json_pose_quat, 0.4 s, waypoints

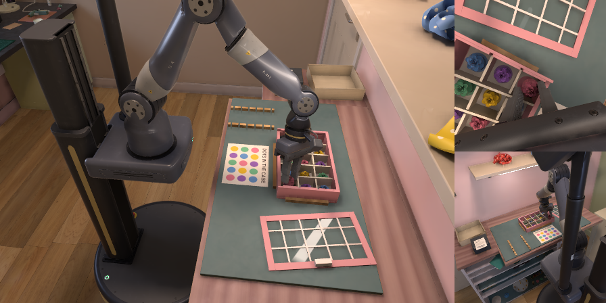R 502 -129 69, -3 -28 -96, -71 -67 22, 28. Base. Camera 391 -794 734, -8 75 -66, 99 10 0
{"arm": {"position": [0.502, -0.129, 0.069], "rotation": [0.135, 0.914, -0.381, 0.037], "gripper": 0.028}, "base": [0.000, 0.000, 0.000]}

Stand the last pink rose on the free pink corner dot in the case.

{"arm": {"position": [0.501, -0.126, 0.064], "gripper": 0.026}}
